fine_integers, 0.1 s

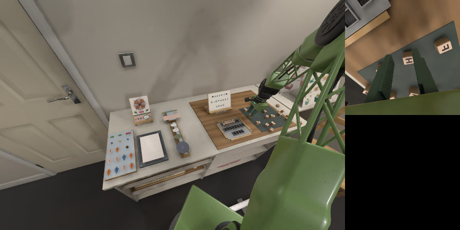R 834 49 53, -1 0 -100, 84 54 -1, 33. Base. Camera 8 236 687, 59 36 -73, 52 -85 0
83410,4914,5317,-15002,-27528,38,3294,0,0,0

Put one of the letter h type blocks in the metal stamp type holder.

84939,3740,4417,-15501,-27300,-82,3294,-14,10,-1
